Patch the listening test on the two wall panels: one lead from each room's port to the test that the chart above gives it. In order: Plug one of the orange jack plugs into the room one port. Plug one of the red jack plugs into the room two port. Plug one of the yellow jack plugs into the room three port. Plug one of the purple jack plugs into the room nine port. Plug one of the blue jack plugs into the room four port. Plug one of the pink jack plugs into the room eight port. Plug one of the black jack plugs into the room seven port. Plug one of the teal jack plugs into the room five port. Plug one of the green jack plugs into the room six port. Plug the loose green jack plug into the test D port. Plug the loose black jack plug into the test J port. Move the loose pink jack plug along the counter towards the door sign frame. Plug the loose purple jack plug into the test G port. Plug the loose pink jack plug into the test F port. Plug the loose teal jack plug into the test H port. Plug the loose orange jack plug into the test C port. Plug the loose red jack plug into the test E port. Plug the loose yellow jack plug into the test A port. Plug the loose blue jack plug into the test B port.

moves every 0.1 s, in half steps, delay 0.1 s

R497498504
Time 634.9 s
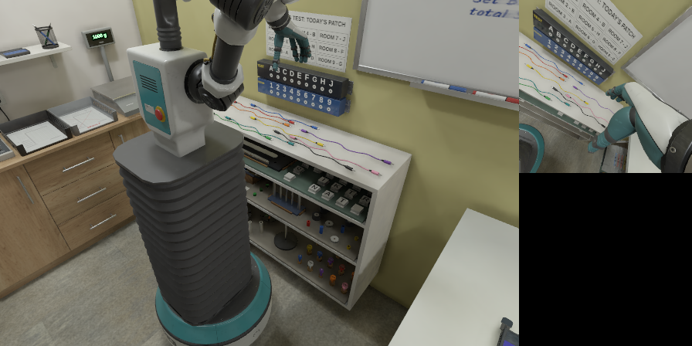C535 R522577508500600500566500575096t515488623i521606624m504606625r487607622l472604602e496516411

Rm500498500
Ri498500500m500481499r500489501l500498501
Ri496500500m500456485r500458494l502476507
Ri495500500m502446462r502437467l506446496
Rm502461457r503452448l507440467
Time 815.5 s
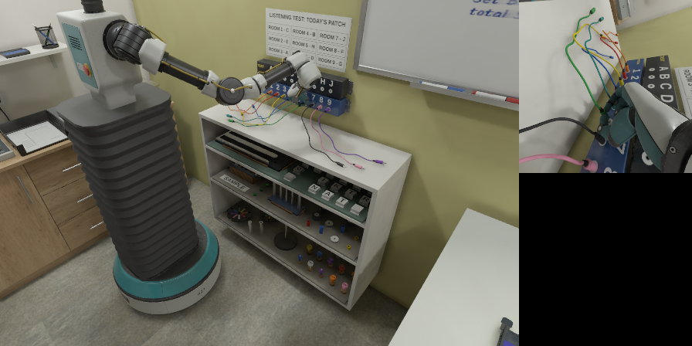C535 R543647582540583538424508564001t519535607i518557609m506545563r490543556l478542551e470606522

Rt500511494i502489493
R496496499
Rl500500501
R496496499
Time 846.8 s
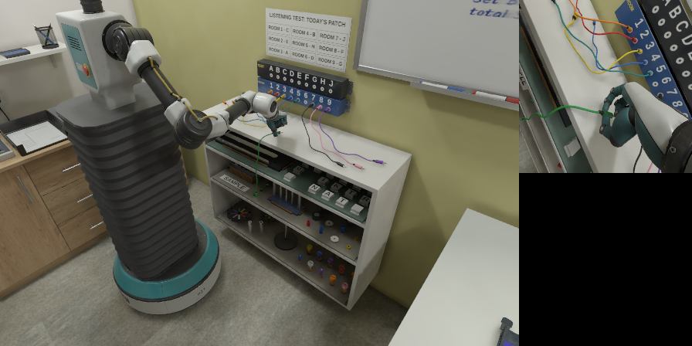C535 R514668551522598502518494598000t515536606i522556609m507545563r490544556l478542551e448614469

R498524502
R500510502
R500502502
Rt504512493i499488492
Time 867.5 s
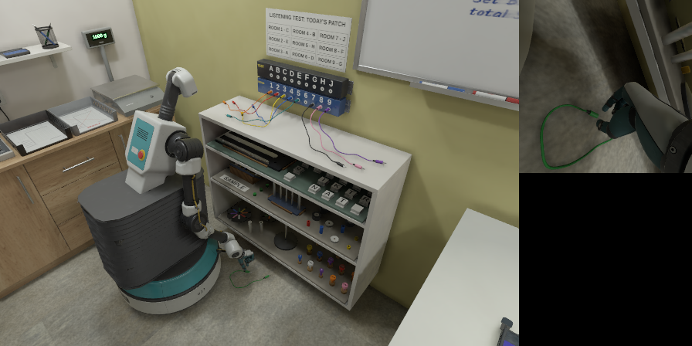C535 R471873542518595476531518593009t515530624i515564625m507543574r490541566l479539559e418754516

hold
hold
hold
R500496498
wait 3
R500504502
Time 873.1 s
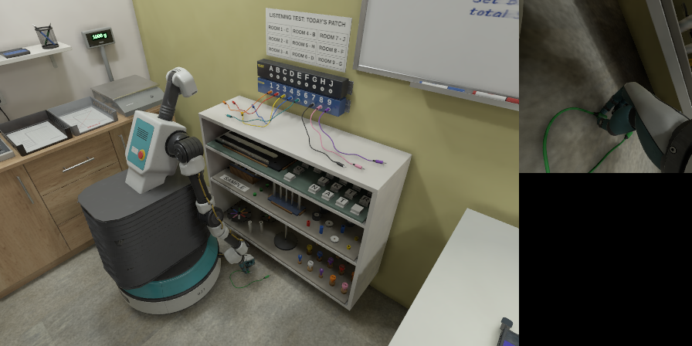C535 R472882543519596479537512592001t515534625i516556626m507543574r490541566l479539559e437754523

Rm500500497r500500497
Rt501509498i501492498m500500497r500500497l501500497
Rm500500497r500500497
Rt500507499i501492498m500500497r500500497l501501498
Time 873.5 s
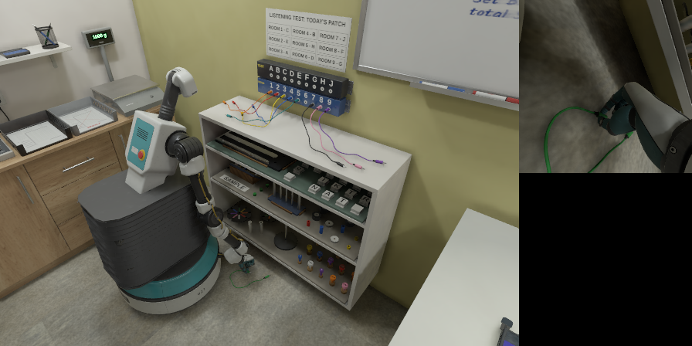C535 R472882543518596479537513592000t515536624i516556626m507543571r490541563l479539557e437754523

Rt501508498i501492497m500500497r500500497l500500498
Rm500500497l500500498
R494496497m500501498r500501498l500501498e482502496
R496490497l500501499e465504489
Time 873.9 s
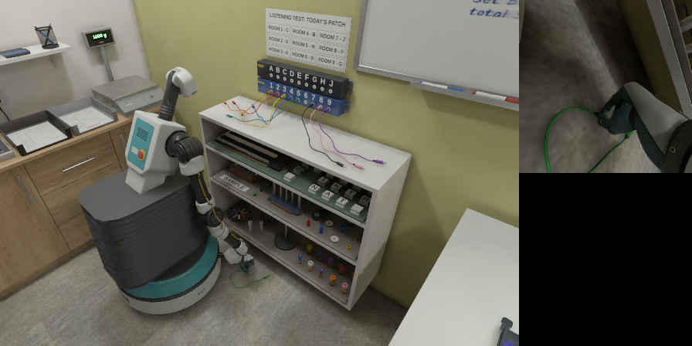C535 R472882543518596479537513592000t515536625i516556626m507543567r490541560l479540554e437754523

R496486497500500502500r499501500e459504488
R502480500e459502488
R502478500502500500500i501493498e465500487
R504478499502498500500t501506498i501494498
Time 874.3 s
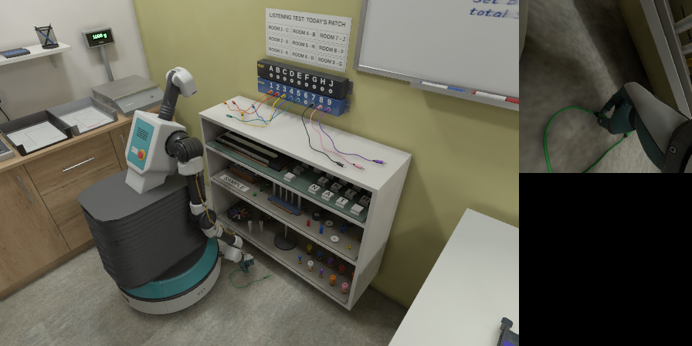C535 R471880542517596480537513592000t515536625i516556626m507544567r490542559l478541553e428755521

R503472496501496504500
R501460490503496508500
R500454484503494510500t500506498
R503452480503494510500
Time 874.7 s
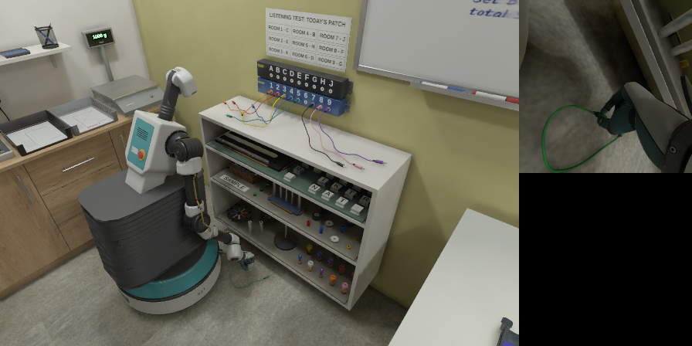C535 R472874541513597482533513593000t516536625i516556626m507544567r490542559l478541553e422754514

R503452480505494511500
R503452480504494513500
R502452484503494510500t500507498
R500452488503496508500
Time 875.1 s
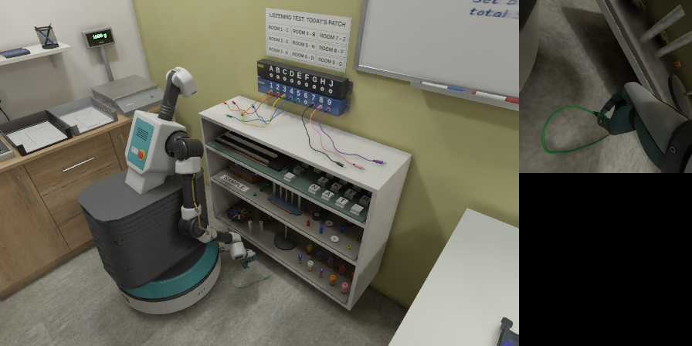C535 R472864537505599485528513595000t515536624i516556626m507544567r490542559l478541553e421750502

R500450488503496508500
R502450488503496508500
R501454490501496506500
R501460492501498506500
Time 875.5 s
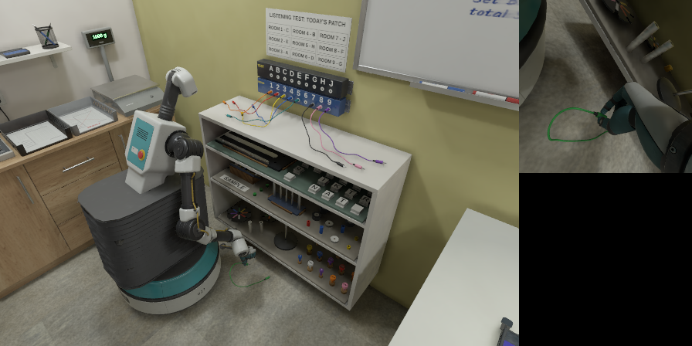C535 R472854535500599487524513596000t515536624i516556626m507544567r490542559l478541553e421744492

R501472494501498504500
Ri500497499
Rt500501501i500498501m499499508r500499507l500498506
hold
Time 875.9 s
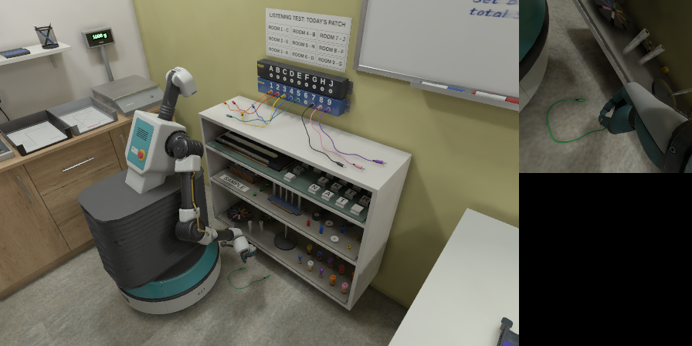C535 R472850534497599487522513597000t515540623i517552625m507544567r490541559l478540554e423741487

Rt500503501
Rt500503499i501495499
Rt501509497i502491497m500500498r500500499l501501499
Rt501505498i501495498m501500497r500500497l501501498
R500496502500498498500t500505498i500495498m501500497l501500497
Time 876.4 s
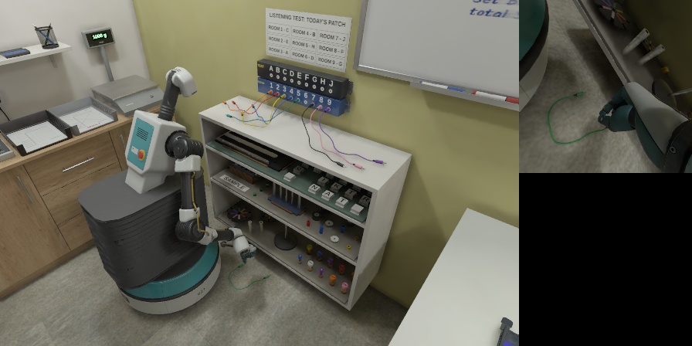C535 R472850534497599487522513597000t515540625i517551626m506543574r490540566l478539559e423741488

R501492504501492494500m500500497r500500497l500500497
R501488508501484490500m500500497l500501498
R500486512502478484500i501496499r500501498
R502486516502474482500
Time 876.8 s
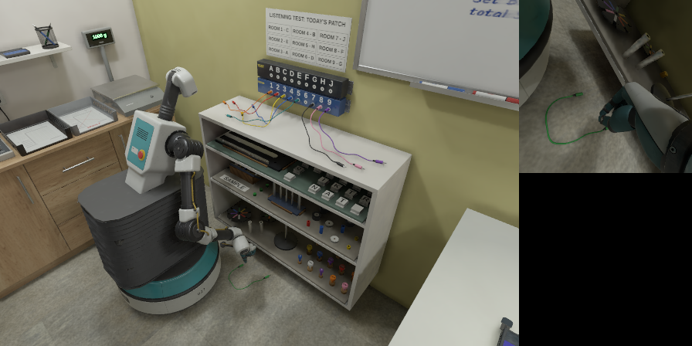C535 R472849535502599488517512598000t515540624i517551625m506543570r490540562l478540556e422741487

R504484517503470480500t501504499
R504484517503468480500
R504484517503468478500
R504484517503470478500
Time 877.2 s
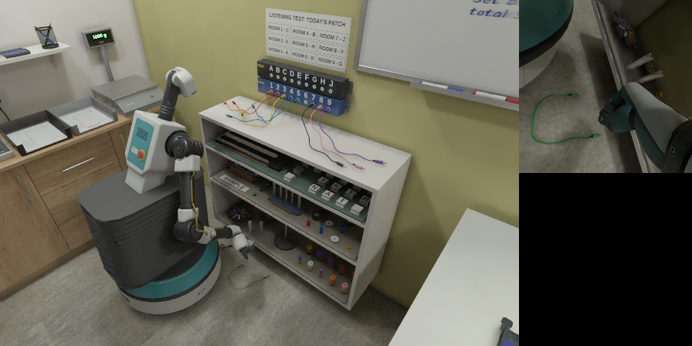C535 R474846539519598492496509600000t515540624i517551626m507543569r490541561l478540555e421740487

R503484519505470480500
R503486519507468481500
R508490517509468481500
R509492519511470481500
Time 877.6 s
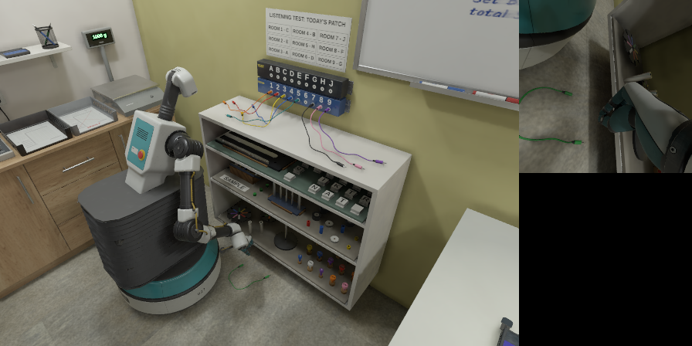C535 R475843543534594502474508596000t515540624i517551626m507543569r490541561l478540555e421740486

R509492519513470482500
R508494517512470484500
R510494517512468484500
R509494519512470484500
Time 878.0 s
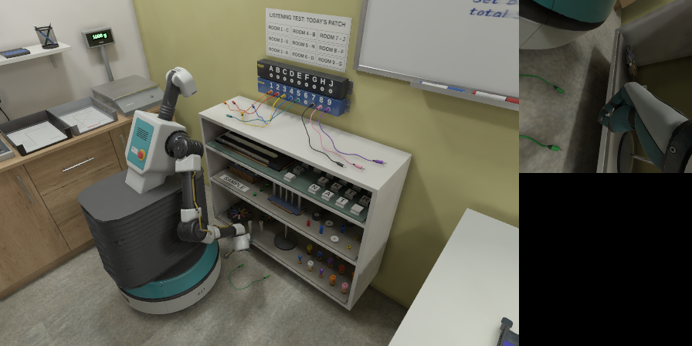C535 R478842547544588518454504589000t515540624i517551626m507543569r490541561l478540555e426739485

R508494515510474485500
R506494513508480487500i501497499
R505494511507484491500t501504498
R503496506505490495500t500504498
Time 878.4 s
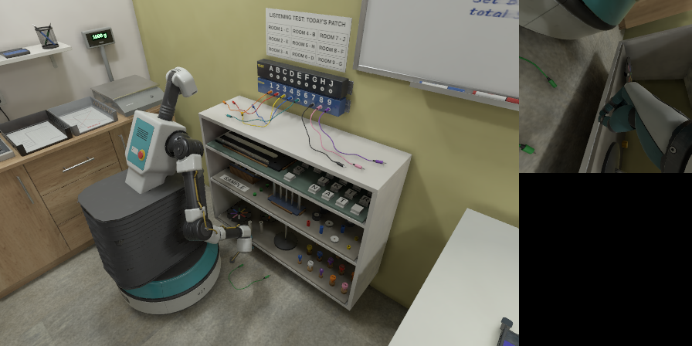C535 R480841552548581534439504579000t515540624i517551626m507543569r490541561l478540555e431740487

Rt500503498
R500496500500498500500
hold
hold
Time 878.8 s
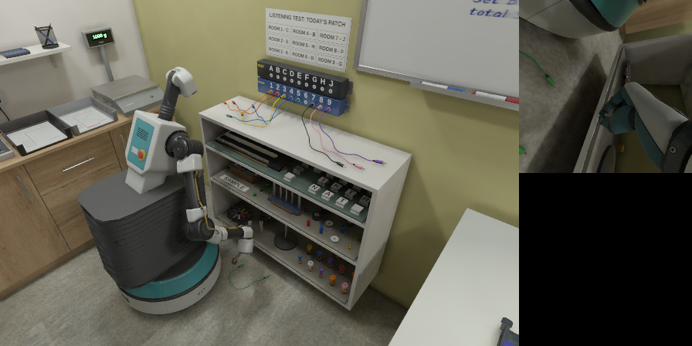C535 R480841553548579538435503576000t515540623i518551626m507543569r490541561l478540555e433740487

R500498500
R503498505
R505498509
R507496509
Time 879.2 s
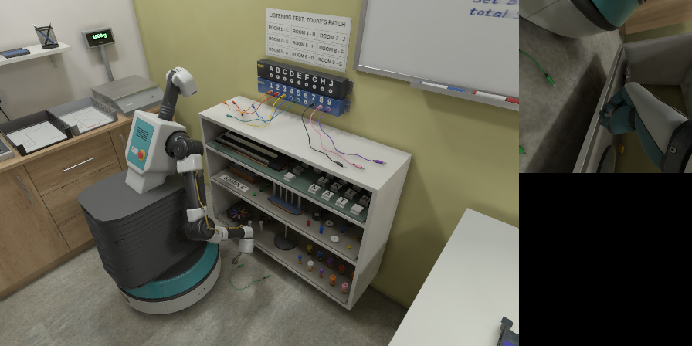C535 R481841553548579538435503576000t515540623i518551626m507543569r490541561l478540555e433740488

R507496509
R507498509
R507498509
R507498509t500504499
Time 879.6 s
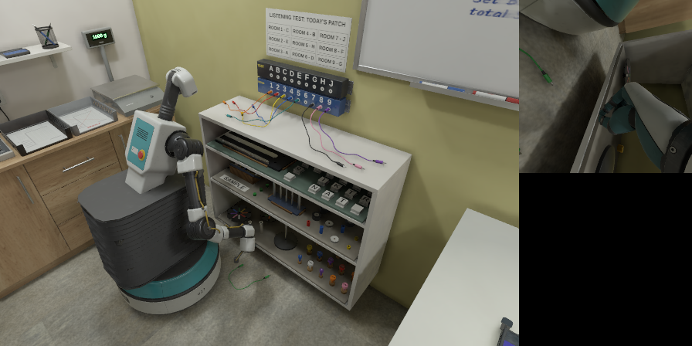C535 R483842555548579538435503576000t515540623i518551626m507543569r490541561l478540555e433741489

R507496509
R507496509
R507496509
R505498507
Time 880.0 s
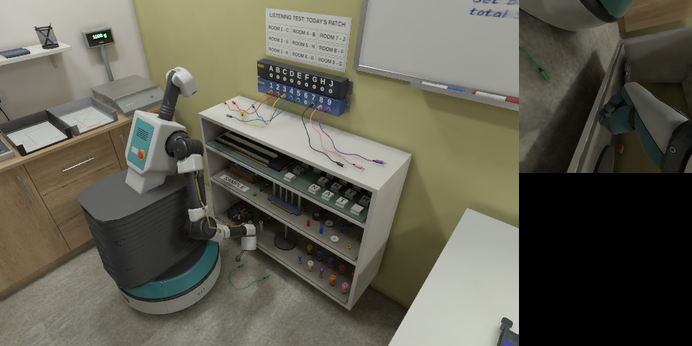C535 R484842557548579538435503576000t515540624i518551626m507543569r490541561l478540555e434742491

R505498507
R507498509
R509496511
R507496509
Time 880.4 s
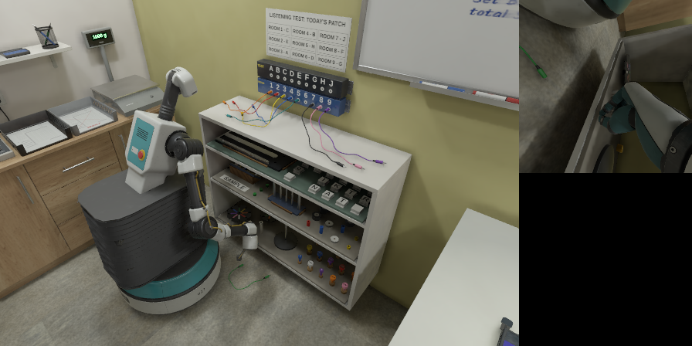C535 R486842559548579538435503576000t515540624i518551626m507543569r490541561l478540555e435743493

R507498507
R507498507
R507496509
R507496509
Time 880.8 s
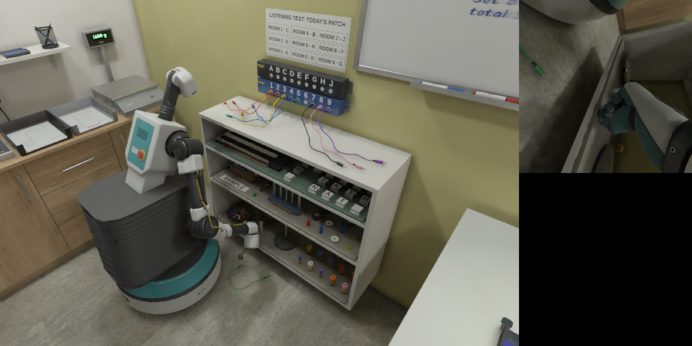C535 R487842561548579538435503576000t515540624i518551626m507543569r490541561l478540555e436744494

R507498509
R507498509
R507498509
R505500509
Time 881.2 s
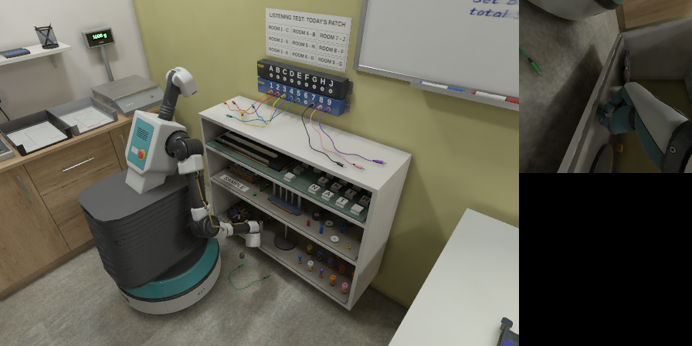C535 R489842563548579538435503576000t515540624i518551626m507543569r490541561l478540555e436745496

R505502507
R498496498
Rt500504499
hold
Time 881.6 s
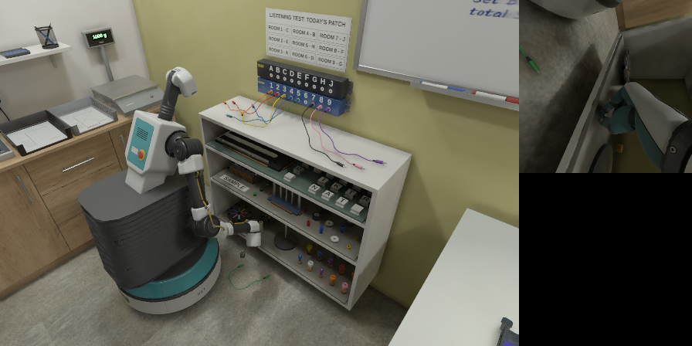C535 R489842563548579538435503576000t515539624i518551625m507543569r490541561l478540555e437745497

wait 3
R500498500
R502500502
R503502505
R500496500i500498499
R498496498
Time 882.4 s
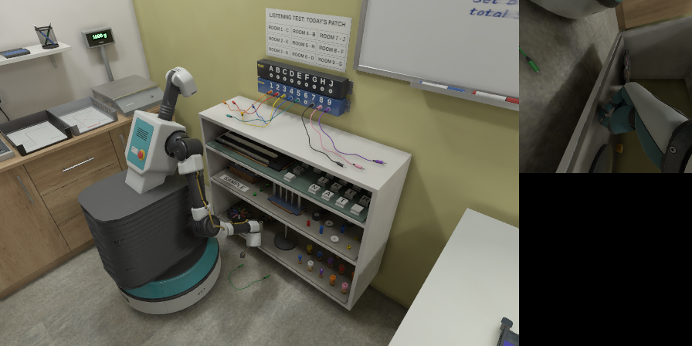C535 R490842563548579538435503576000t514539624i518550625m507543569r490541561l478540555e437745497

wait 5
R500498502
R502498502
hold
hold
hold
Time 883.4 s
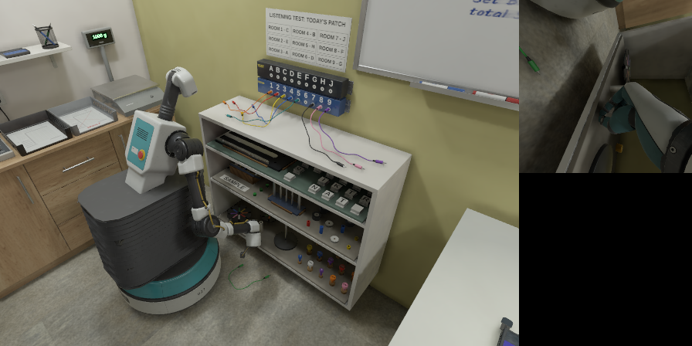C535 R490843563548579538435503576000t514540624i518551625m507543569r490541561l478540555e437745497

hold
R487488488
R473480474498502502500t501502499i501498500
R455488461493508505500t501499499i500502500m500500501r500500501l501500501
R443502456487514508500t500492500i499509501m500500504r500499503l500500502
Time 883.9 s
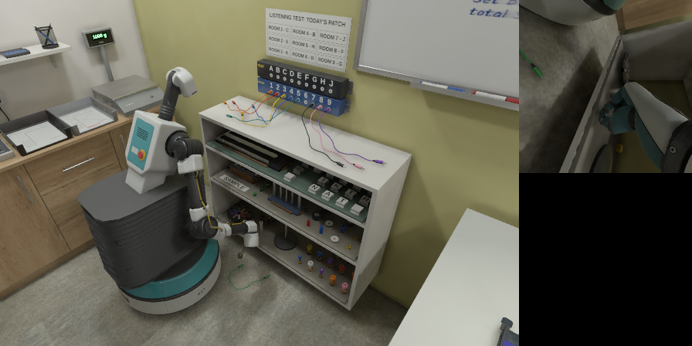C535 R486841560548580536436504576000t515540624i518552626m507543569r490541561l478540555e435744493

R445524460484518514500t500488500i498515500m500500505r500498504l500500503
R454542469481522518500i497517501r500499503l500500502
R461554476479524519500i498508499r500500502
R464558483479524519500t500499501i499502499m500500501l500499501
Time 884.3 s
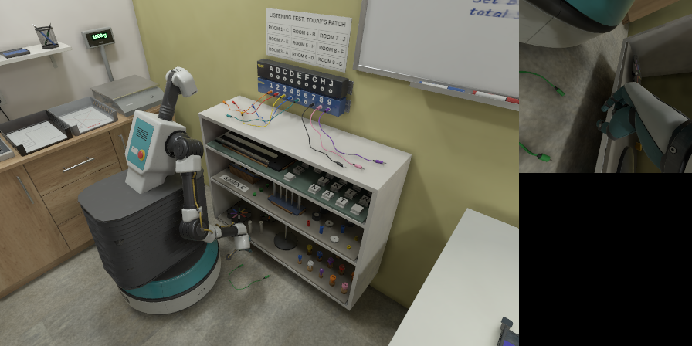C535 R474848551542589519447507584011t515528623i516566627m507543574r490540565l478540558e425743491

R467566493481520518500
R469572504484516514500
R470574512486514512500t500501500l501500501
R472572516489512509500
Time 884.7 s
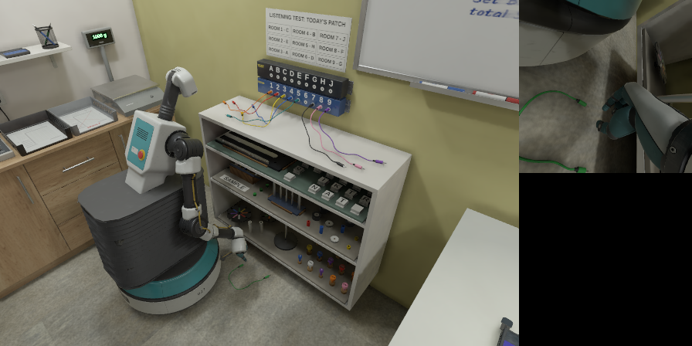C535 R467864549532595501458513590011t515528624i515565626m507543574r490540566l478539559e422750503

R475562517493508505500
R480546515498504500500
R488528511500502498500
R493514505
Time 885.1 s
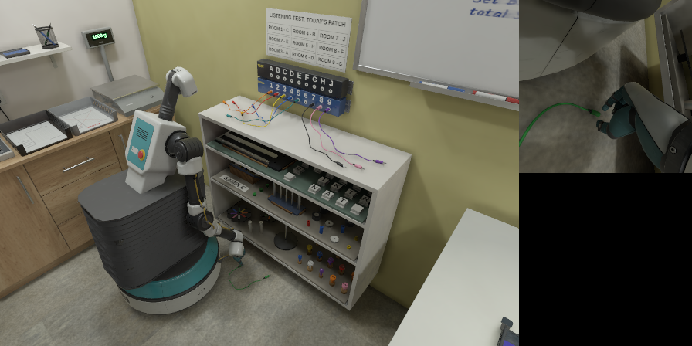C535 R462877552530595496463515592011t515529624i515565626m507543574r490540566l479539560e425755518

R498504502
Rt501501500
R500496500
Rt500501500
R500498500
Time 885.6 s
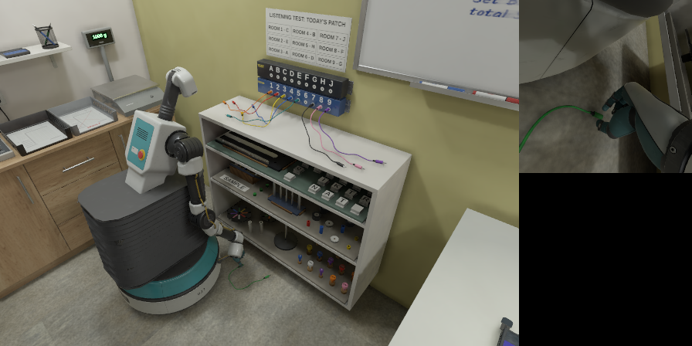C535 R462878552530595496463515592010t515529624i515565626m507543574r490540566l479539560e427755521

R498504500
R496508499
R496508497
R500508500
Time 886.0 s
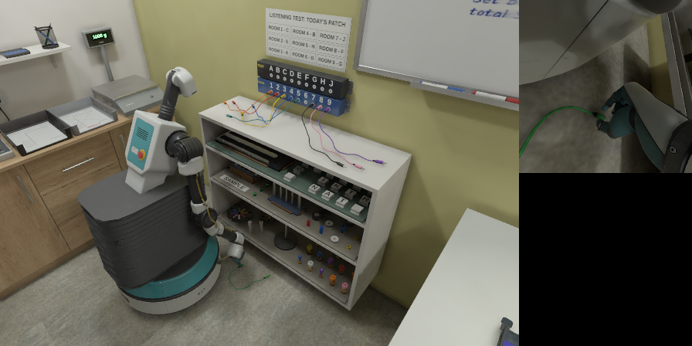C535 R461880552530595496463515592009t515530624i515565626m507543574r490540566l479539560e429755523

R500506500
R500502500
R498500500
hold
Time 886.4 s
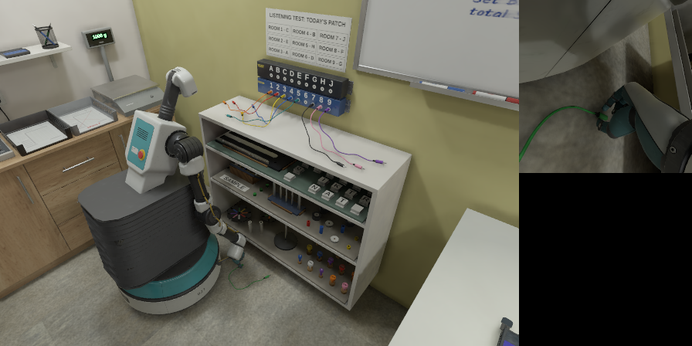C535 R461882552530595496463515592009t515530624i515565626m507543574r490540566l479539560e433755527

hold
Rt500504500i500496500
hold
Rt500504500
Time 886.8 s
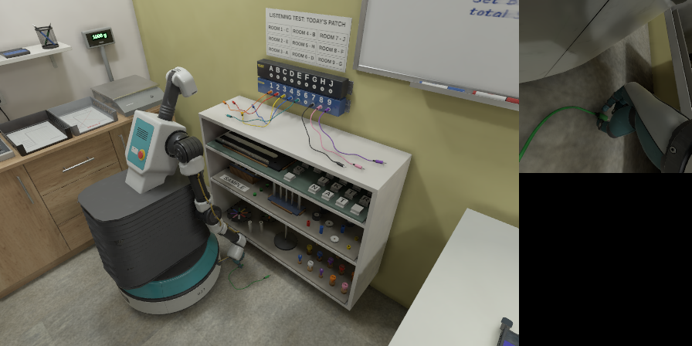C535 R461882552530595496463515592006t515532624i515563626m507543574r490540566l479539560e434755528

R500498500t500504500i501496500
Rt500504500
R500496498t500502500i501497500
Rt500499500i500496500
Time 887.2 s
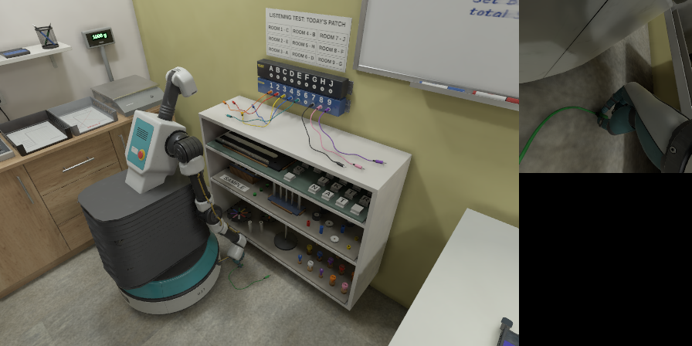C535 R461882553530595496463515592000t515536624i516559626m507543574r490540566l479539560e435755528

Ri500497500
Rt500505499i500497499m500500499l500500499
Rt501509497i501494497m500500497r500500497l500500497
Rt501508498
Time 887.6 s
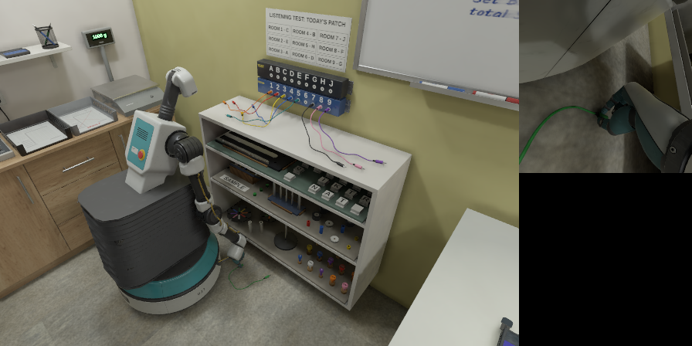C535 R461882552530595496463515592000t515536624i516557626m507543574r490540566l479539559e434755528

Ri501494498m500500497r500500497l501500497
Rt501503499i501495499m500500497r500500497
Rm500500497r500501498l500501498
Rt500504499
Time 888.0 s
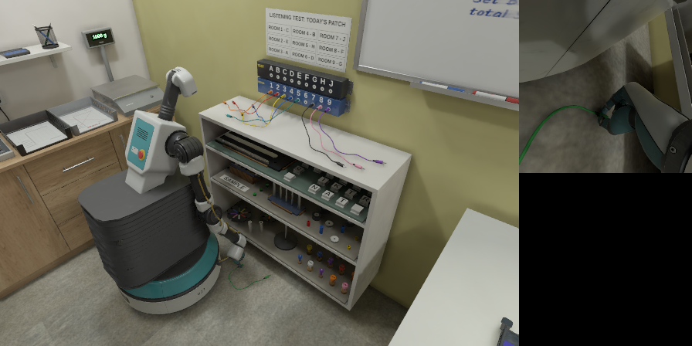C535 R461882552530595496463515592000t515537624i516557625m507544570r490540562l479540556e435755528

Rr500501499
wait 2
R500498500
hold
R500500500
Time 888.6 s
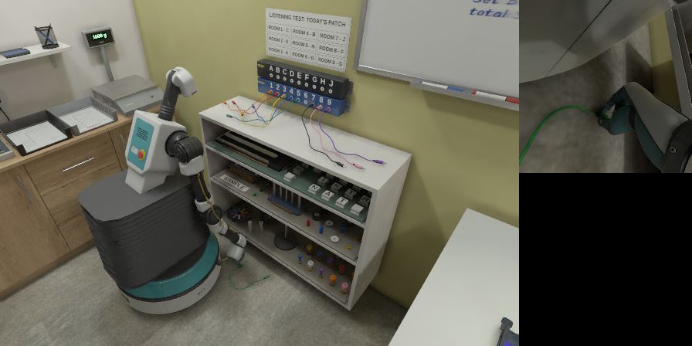C535 R461882552530595496463515592000t515536624i516557625m507544568r490541560l479540555e435755529

hold
Rt501507498m500500499
Rt501508498i501496499r500501499
Rt501509498i501495499m500501498r500501498l500500499
R501498496i501495498m500501498l500500498
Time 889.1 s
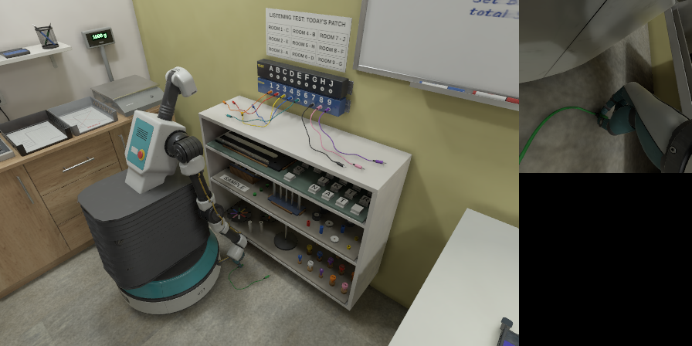C535 R461883553530595497463515592000t515535625i516555625m507544568r490541560l479540555e437755530

R501490494
R503480492m500500499r499500499l500501499
R507462493500500498500t501507498i501493498
R513446492503500496500t501505498i501494498
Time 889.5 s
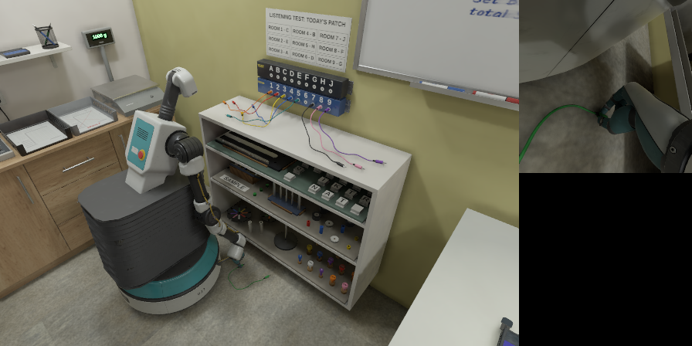C535 R461881551529596496463515592000t515537625i516557625m507545566r490542558l478541553e432756525

R516430486505498491500t500506498i501493498l501500500
R521416483508496485500
R525404483513494480500
R530396490517490478500t501507498i501495498
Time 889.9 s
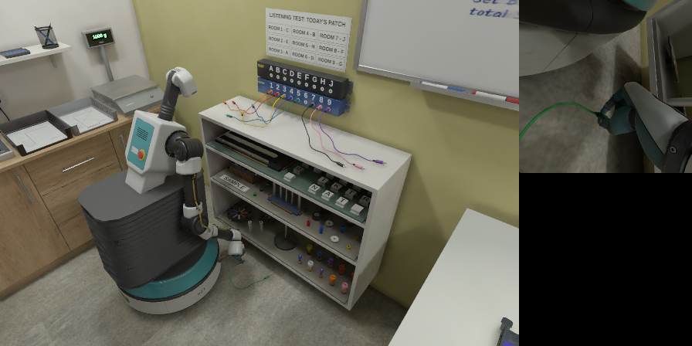C535 R465867549535594500462514592000t515537624i516556625m507544566r490542558l478541553e420752507

R536398499517488476500
R543406508515488476500t500501501i499500502m499499509r501498508l501498507
R529442508510492485500t500501501i499500502
R511478506t500502501i500497500l500499505
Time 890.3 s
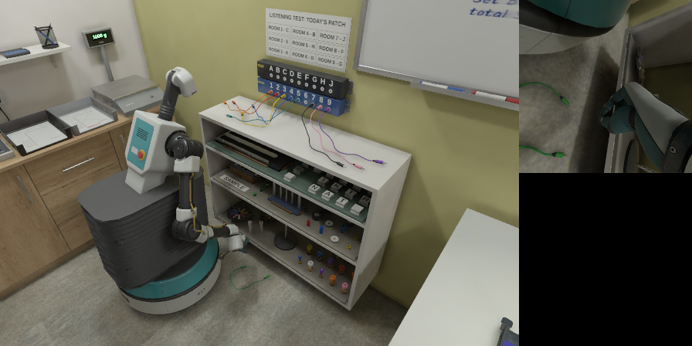C535 R473846550549586514457510590000t515541624i517553625m506544568r490541560l479540554e418742490

Rt500504499i501494498m500500501
Rt500507498i501492498m501500497r500501498l500500498
R500496500t500505499i500499500
Rt501506498i501498499m500500499l500500499
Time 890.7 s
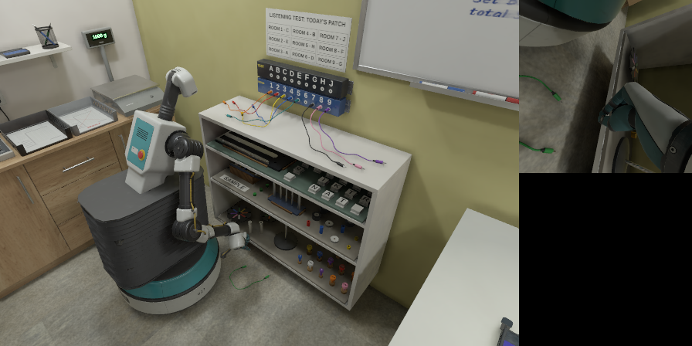C535 R475843550551585516456509589000t515539625i517550625m506543573r491540565l479539559e419742488

Rt501507498i501495498m500500499r499500499l500500499
Rt501507498i501494498m500500498r499500498
R501502494496502501500t501505498i501495498m500500499
R507510481487510506500t500501499i500499499m500500501r500500501l501500501
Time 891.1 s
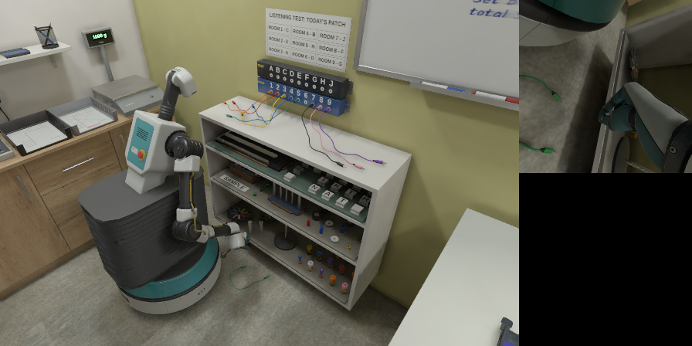C535 R475843550551585516456509589000t515542625i517552626m506543571r490540563l478539557e419741488

R513520463480518513500t500496500i499503500m500500503
R519528448473528520500t500494500i499505500m500500504r500500502l500500502
R521532438470540524500t500496500r500500502l500500502
R519530436470548524500r500500502
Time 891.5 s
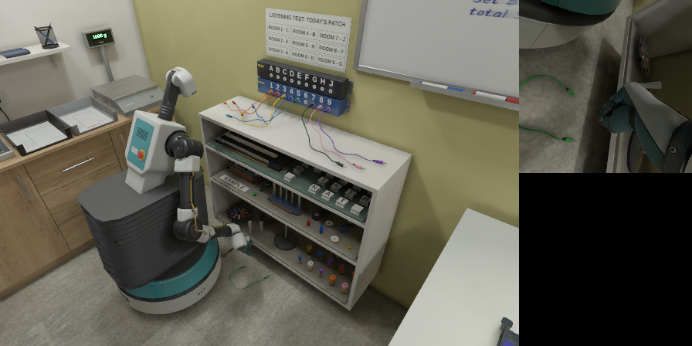C535 R477848542543590498466518592000t515538624i516555626m506543573r490540564l479539558e420743491

R515526437471552522500i500501500
R512522441473554520500
R507520448477556519500
R504516458481558518500
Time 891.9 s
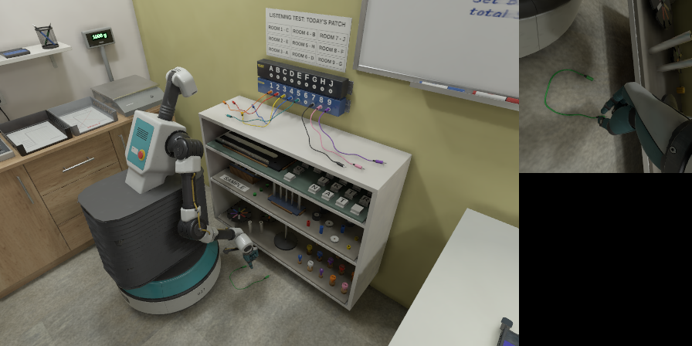C535 R480855527520592466497535594000t515536624i516557625m506543575r490540566l479539560e423746495

R496512469485560518500
R491510479490560517500
R490508486492562515500
R489506490492562513500
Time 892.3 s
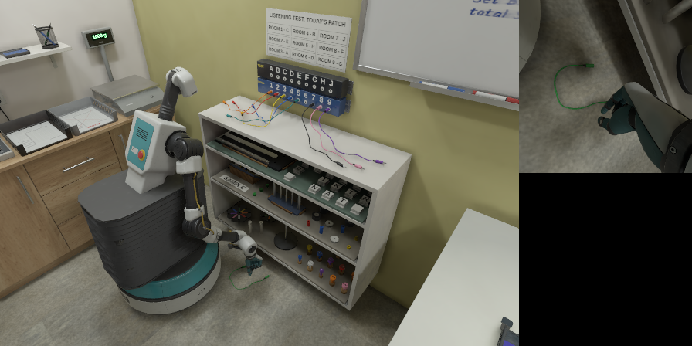C535 R479858520489588454531547583000t515536624i516557625m506543575r490540566l479539560e426748499

R491504493494562513500
R493504495494562511500
R498502500495562507500
R501502506497564506500
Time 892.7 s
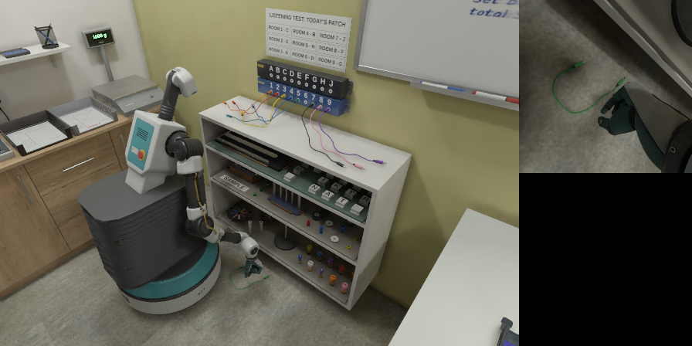C535 R476860518461584462560555558000t515536624i516557625m506543575r490540566l479539560e429749502

R505502509499564504500
R509502511500564502500
R510500514500564500500
R510500516502562500500
